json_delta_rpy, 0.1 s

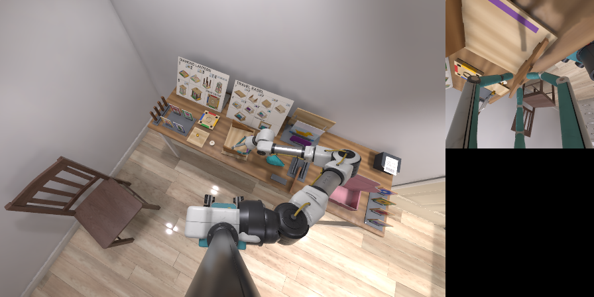R 472 -67 118, 9 50 -86, -97 24 4, 36, tips 0 -24 199, 21 12 199, -21 12 199. Base. Camera 31 -7 1235, 36 3 -93, 6 -100 -1

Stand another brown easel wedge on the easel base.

{"arm": {"position": {"x": 0.6, "y": 0.7, "z": 0.3}, "rotation": {"roll": -0.8, "pitch": 0.8, "yaw": 0.6}}}
